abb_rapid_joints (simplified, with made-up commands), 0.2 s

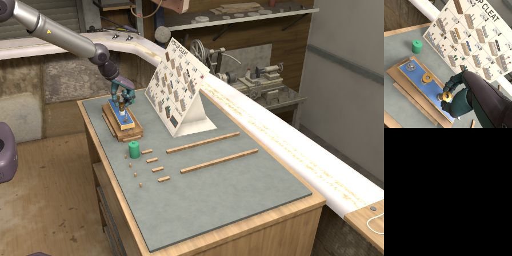R joints -22 27 -9 99 6 28 0, 557 146 122, -18 -2 -98, 97 18 -18, 20, tips 15 28 124, 24 62 125, 6 63 125, -9 41 58, -21 41 53. Torso joints 705. Base. Camera 266 -1140 792, 36 77 -52, 91 -42 0
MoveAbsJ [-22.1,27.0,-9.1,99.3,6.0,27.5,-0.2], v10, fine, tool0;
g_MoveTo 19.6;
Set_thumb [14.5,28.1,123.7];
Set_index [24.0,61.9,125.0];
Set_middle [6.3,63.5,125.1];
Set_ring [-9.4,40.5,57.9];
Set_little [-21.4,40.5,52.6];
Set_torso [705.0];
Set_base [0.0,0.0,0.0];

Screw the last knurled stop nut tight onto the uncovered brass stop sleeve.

MoveAbsJ [-47.3,32.2,-35.2,97.4,-0.7,35.2,44.1], v600, fine, tool0;
g_MoveTo 5.0;
Set_thumb [15.9,37.1,121.4];
Set_index [22.7,56.0,123.2];
Set_middle [6.0,57.4,122.7];
Set_ring [-9.4,41.0,57.4];
Set_little [-21.3,41.3,51.8];
Set_base [-0.1,-0.1,0.0];
